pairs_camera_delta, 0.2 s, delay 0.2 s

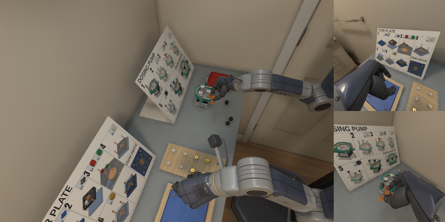R 210 -66 883, -37 62 69, -21 -78 59, 4, tips 15 33 124, 16 59 125, 7 44 64, -10 42 57, -22 41 52. L 52 214 605, -14 18 97, 88 -42 21, 15, tips 15 -26 124, 15 -68 125, 6 -43 74, -10 -40 66, -21 -39 59. Base. Camera 1635, -9 -59 -81

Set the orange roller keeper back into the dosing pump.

R: position x=-20 y=-56 z=+27 rotation rx=+1.7 ry=+10.7 rz=+14.6 grip=-4 thumb thumb_x=+1 thumb_y=+11 thumb_z=-3 index index_x=+1 index_y=-11 index_z=-4 middle middle_x=+0 middle_y=+1 middle_z=-1 ring ring_x=-1 ring_y=+1 ring_z=-1 little little_x=+0 little_y=+1 little_z=-1 | L: position x=+0 y=+0 z=+0 grip=-1 thumb thumb_x=+0 thumb_y=+0 thumb_z=+0 index index_x=+0 index_y=+1 index_z=+0 middle middle_x=+0 middle_y=+0 middle_z=+0 ring ring_x=+0 ring_y=+0 ring_z=+0 little little_x=+0 little_y=+0 little_z=+0 | base forward=+0 left=+0 turn_left=+0.0
